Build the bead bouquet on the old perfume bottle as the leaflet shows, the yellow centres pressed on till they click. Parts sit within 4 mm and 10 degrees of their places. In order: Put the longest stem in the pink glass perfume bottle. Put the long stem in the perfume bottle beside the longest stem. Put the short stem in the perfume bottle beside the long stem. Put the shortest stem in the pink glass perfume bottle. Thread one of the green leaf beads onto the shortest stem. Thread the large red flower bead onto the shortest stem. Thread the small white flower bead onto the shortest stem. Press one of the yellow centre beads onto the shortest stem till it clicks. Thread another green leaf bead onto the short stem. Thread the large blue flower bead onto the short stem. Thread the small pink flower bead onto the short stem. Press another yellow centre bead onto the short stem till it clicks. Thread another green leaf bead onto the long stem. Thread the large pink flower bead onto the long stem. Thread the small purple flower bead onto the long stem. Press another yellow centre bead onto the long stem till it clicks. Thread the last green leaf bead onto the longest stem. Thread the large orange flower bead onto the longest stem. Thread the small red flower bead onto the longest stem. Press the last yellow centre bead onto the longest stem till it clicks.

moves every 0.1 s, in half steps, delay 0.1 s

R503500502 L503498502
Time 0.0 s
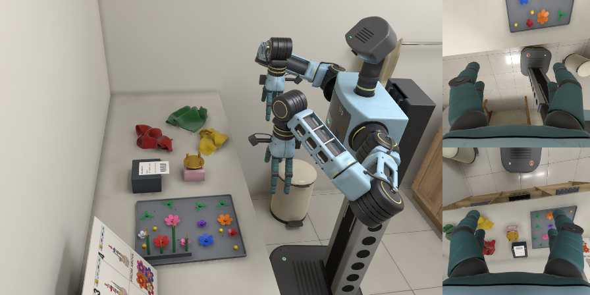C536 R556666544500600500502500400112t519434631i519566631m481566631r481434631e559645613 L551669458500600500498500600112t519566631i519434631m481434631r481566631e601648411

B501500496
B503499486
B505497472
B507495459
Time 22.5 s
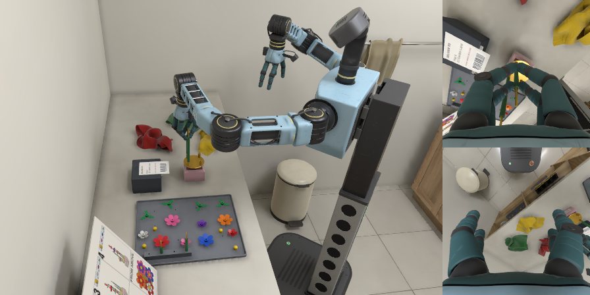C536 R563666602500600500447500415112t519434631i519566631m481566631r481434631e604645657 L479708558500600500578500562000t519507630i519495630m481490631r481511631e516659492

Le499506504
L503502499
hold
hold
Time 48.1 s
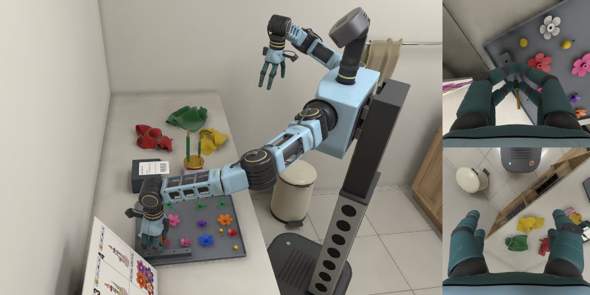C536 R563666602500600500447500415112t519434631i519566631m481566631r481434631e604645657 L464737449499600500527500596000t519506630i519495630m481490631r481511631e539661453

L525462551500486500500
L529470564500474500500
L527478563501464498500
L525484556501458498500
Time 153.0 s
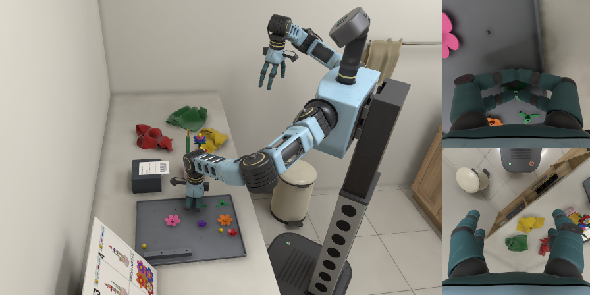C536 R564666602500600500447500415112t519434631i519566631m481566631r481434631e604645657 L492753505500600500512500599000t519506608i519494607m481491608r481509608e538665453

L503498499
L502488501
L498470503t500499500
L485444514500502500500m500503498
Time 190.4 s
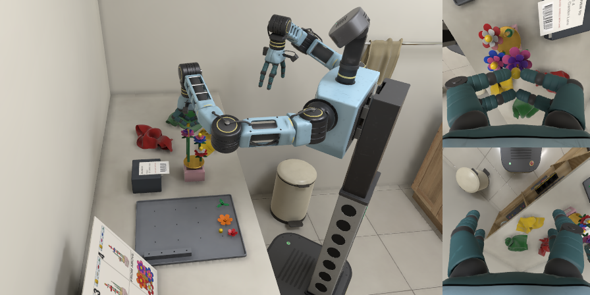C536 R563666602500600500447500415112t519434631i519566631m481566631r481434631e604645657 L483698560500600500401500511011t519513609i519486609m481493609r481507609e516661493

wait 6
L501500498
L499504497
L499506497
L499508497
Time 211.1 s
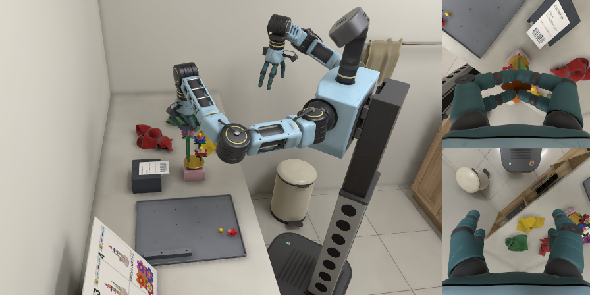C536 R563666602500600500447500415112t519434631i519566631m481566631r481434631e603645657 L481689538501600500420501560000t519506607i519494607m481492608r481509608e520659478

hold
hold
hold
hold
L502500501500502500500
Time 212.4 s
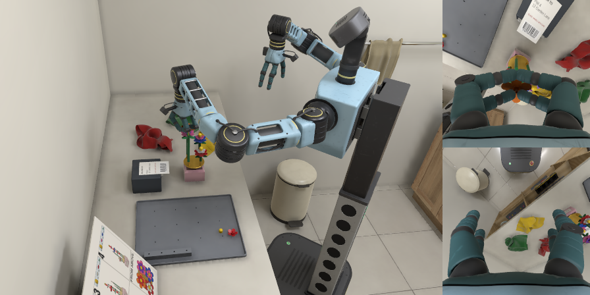C536 R563666602500600500447500415112t519434631i519566631m481566631r481434631e604645657 L479692540501600500438500578000t519506607i519494607m481492608r481509608e520659479

L504512501
L503512499
L503512499
L503512499
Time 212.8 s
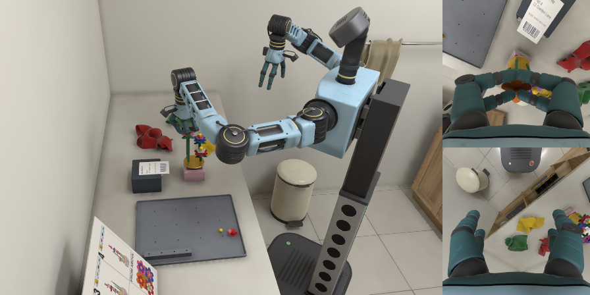C536 R563666602500600500447500415112t519434631i519566631m481566631r481434631e604645657 L479695540500600500438500578000t519506607i519494607m481492608r481509608e520660478

L504512501
L504512501
L503512499
L502512501
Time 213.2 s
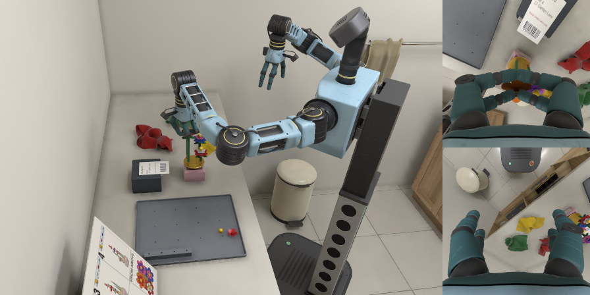C536 R563666602500600500447500415112t519434631i519566631m481566631r481434631e604645657 L479697540501600500438500578000t519506607i519494607m481492608r481509608e520661478

hold
hold
hold
Lm500505496
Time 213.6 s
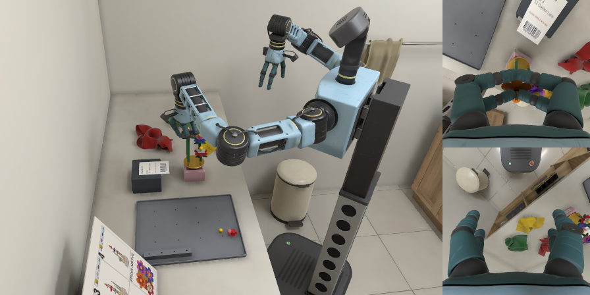C536 R563666602500600500447500415112t519434631i519566631m481566631r481434631e604645657 L479698540501600500438500578000t519506607i519494607m481492608r481509608e520661478

L503494499t500501500i500500499m500502498r500497498
L503484499t500505501i500495501m500498500r500502500
L503474499t500507502i500492502m500495501r500504501
L505464496m500495501r500505501
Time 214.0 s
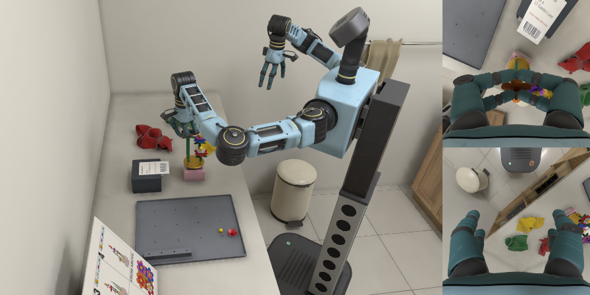C536 R563666602500600500447500415112t519434631i519566631m481566631r481434631e604645657 L479696540500600500438500578004t519510609i519491608m481490608r481511608e520661478

L511462488i500496501r500503501
L522470464t500501500
L534488441500498500500
L547514418500492500500
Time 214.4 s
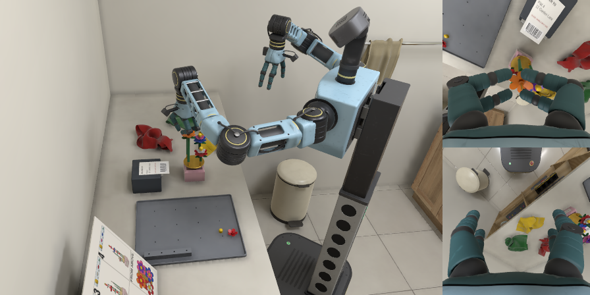C536 R563666602500600500447500415112t519434631i519566631m481566631r481434631e604645657 L482691534500600500437500578010t519513609i519487609m481486609r481513609e523659473

L556536408500488500500
L560558405500486500500
L562570409499484497500
L562576414499484497500
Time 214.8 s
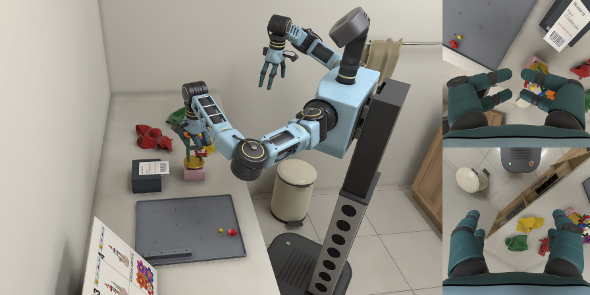C536 R563666601500600500447500415112t519434631i519566631m481566631r481434631e604645657 L492700518499600501431499573010t519513609i519487609m481486609r481513609e535659456

L561578415499484497500
L561576415498484499500
L561576415500484500500e588472449
L561576415500484500500
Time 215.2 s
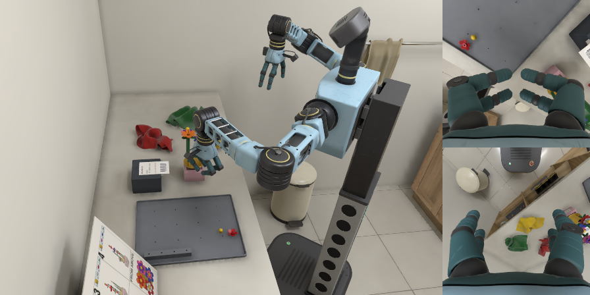C536 R563666602500600500447500415112t519434631i519566631m481566631r481434631e604645657 L502715502500600500424500565010t519513609i519487609m481486609r481513609e552653444

L559576414501484498500
L559576414499482497500
L558578416500482500500
L559576417500484500500e561474489
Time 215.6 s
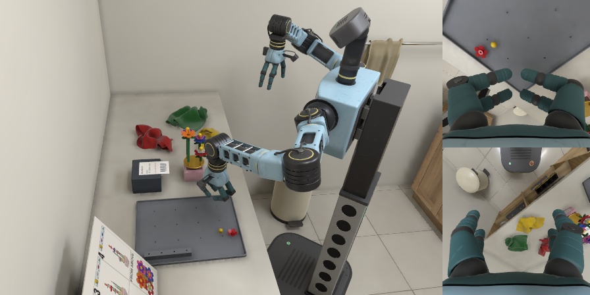C536 R563666602500600500447500415112t519434631i519566631m481566631r481434631e604645657 L512729487500600500418500557010t519513609i519487609m481486609r481513609e566648439

L558574419500486500500e554480491
L554568425500488500500
L547560435
L535542453497496501500
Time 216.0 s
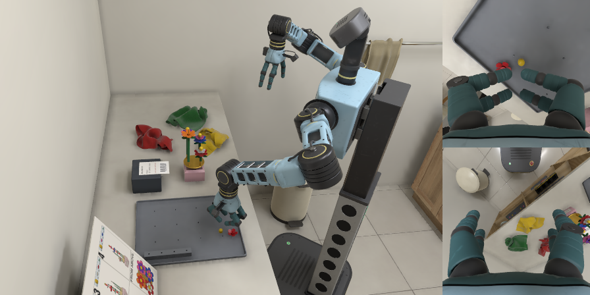C536 R564666602500600500447500415112t519434631i519566631m481566631r481434631e604645657 L522743473500600501414500550010t519513609i519487609m481486609r481513609e574644438

L523526470
L512512486
L506504495
L504500498500500500500
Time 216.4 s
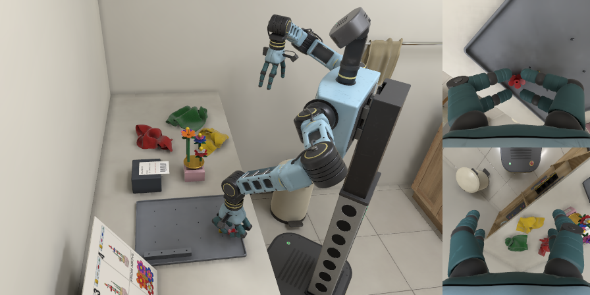C536 R563666602500600500447500415112t519434631i519566631m481566631r481434631e604645657 L524746469500600500413500550010t519513609i519487609m481486609r481513609e575643438

hold
hold
L499516502
L497534501
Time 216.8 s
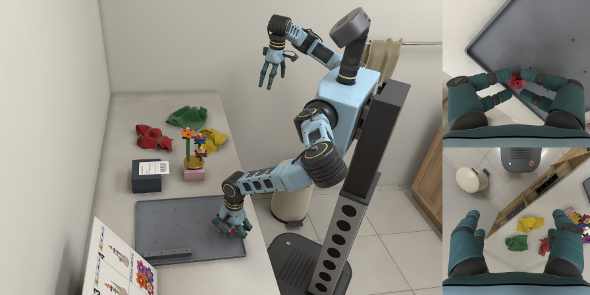C536 R564666602500600500447500415112t519434631i519566631m481566631r481434631e604645657 L524747469500600500413500550010t519513609i519487609m481486609r481513609e575643438

L497540501
L499532502
hold
L503506502
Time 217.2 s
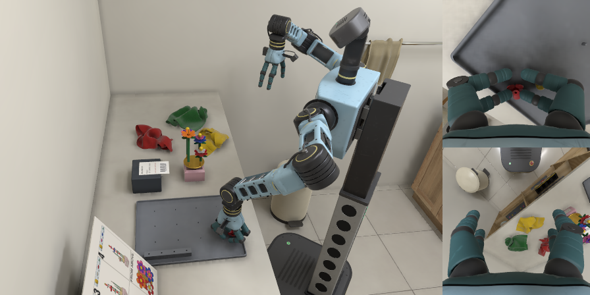C536 R563666602500600500447500415112t519434631i519566631m481566631r481434631e604645657 L523753469500600500413500550010t519513609i519487609m481487608r481512608e570645438

hold
Lt500495500i500505500m500504502r500497502
Lm500503502r500497502
Lt500495500i500505500m500501502r500499502
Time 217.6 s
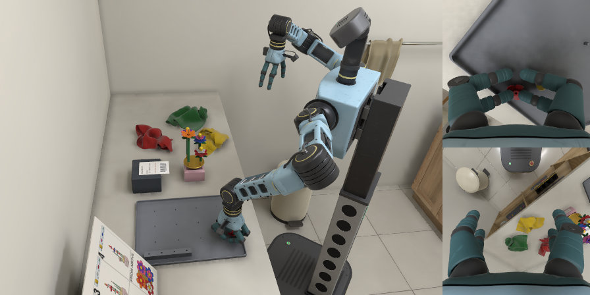C536 R564666602500600500447500415112t519434631i519566631m481566631r481434631e603645657 L524753469500600500413500550004t519510609i519490609m481490608r481510608e570646438

Lt500495500i500505500m500498501r500502501
Lt500500499i500501499m500501500r500500501
Lt500499499i500502498m500503499r500497499
Lt500499498i500503497m500504499r500496499
hold
Li500502498r500497499
Lm500503499
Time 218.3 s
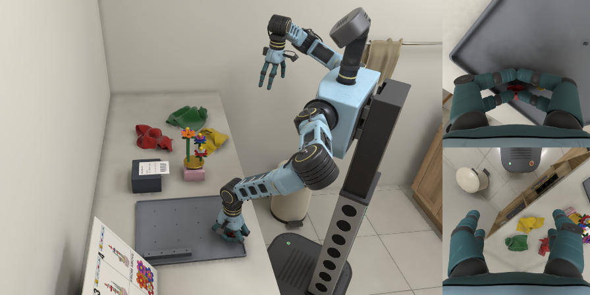C536 R564666602500600500447500415112t519434631i519566631m481566631r481434631e603645657 L524753469500600500413500550000t519507608i519494608m481490608r481509607e570646438

L502500501
L502488501
L501474503
L493450517t500498499i500502498m500504498r500497498e518494498
L485430533500498500500i500503498r500496498e519496496
L470416554500492500500i500504498m500505497r500495498e505504496
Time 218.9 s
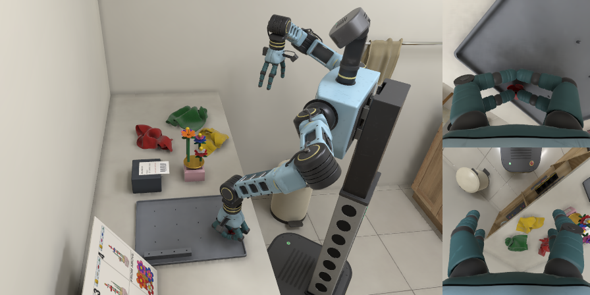C536 R563666602500600500447500415112t519434631i519566631m481566631r481434631e604645657 L522747471500600500413500550000t519506608i519494607m481491608r481509608e573644438

L460410569500484500500t500498499m500506497r500495497
L454410580500480500500t500497498i500505497m500506496r500494496
L453412586500478500500m500506496r500494496
L453412586500478500500m500506496
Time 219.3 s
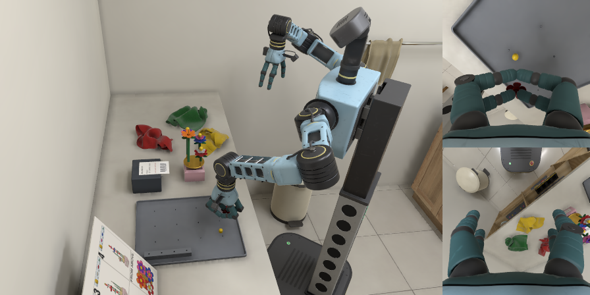C536 R563666602500600500447500415112t519434631i519566631m481566631r481434631e604645657 L515732483500600500409500541000t519506608i519494608m481491608r481509608e568647438

L453412586500478500500
L452412588501478498500
L450412590501478498500
L450414590500478500500
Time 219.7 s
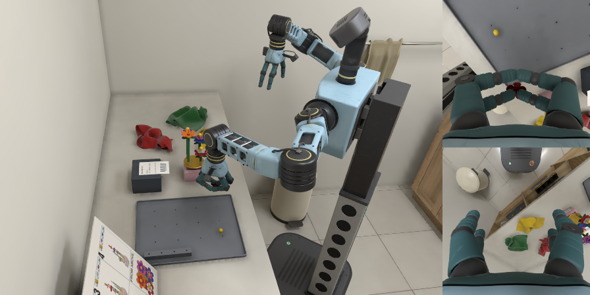C536 R563666602500600500447500415112t519434631i519566631m481566631r481434631e604645657 L506716498500600500404500528000t519506608i519494608m481491608r481509609e554652442

L450414590502478501500
L450414590502478501500
L452416591502478501500
L451422595500478500500
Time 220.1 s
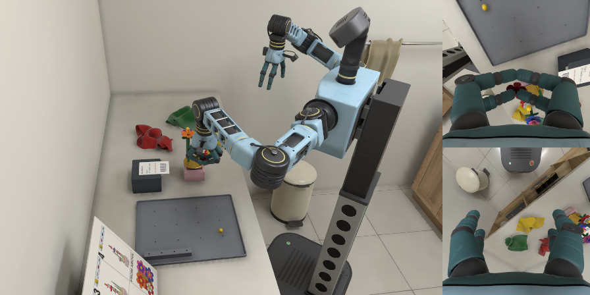C536 R563666602500600500447500415112t519434631i519566631m481566631r481434631e604645657 L496701514500600500401500515000t519506608i519494608m481491608r481509609e538658453

L450430597500478500500e411510601
L453448596500482500500e425504602
L459468588499488502500e442500591
L471488567e461498568
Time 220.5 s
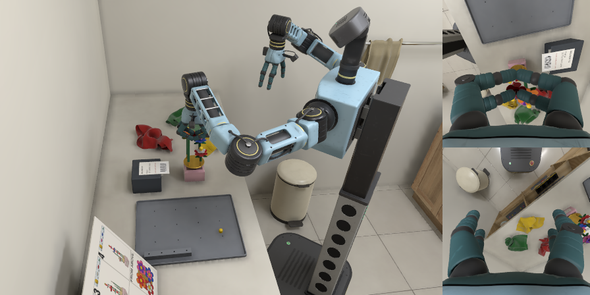C536 R563666602500600500447500415112t519434631i519566631m481566631r481434631e604645657 L487690530501600500400501503000t519506608i519494608m481491608r481509609e524659471

L482500544501498503500e479498541
L492502522e491500520
Le496502509
hold
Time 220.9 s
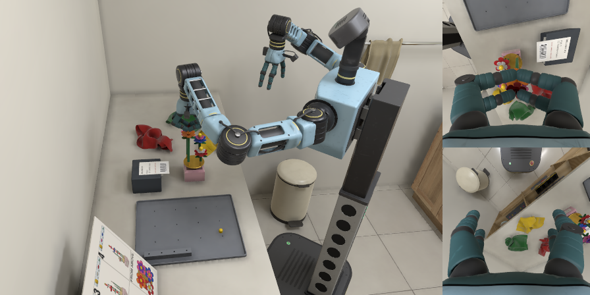C536 R563666602500600500447500415112t519434631i519566631m481566631r481434631e603645657 L483689538501600500400501501000t519506608i519494608m481491608r481509609e521659476

L503500502
hold
hold
hold
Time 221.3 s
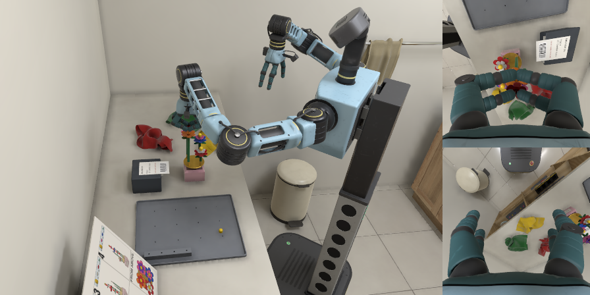C536 R563666602500600500447500415112t519434631i519566631m481566631r481434631e603645657 L483690538500600500400500501000t519506608i519494608m481491608r481509609e521659476

hold
L501500498499508502500
L498500499496520502500
L497502501493530503500
L497502501493534503500
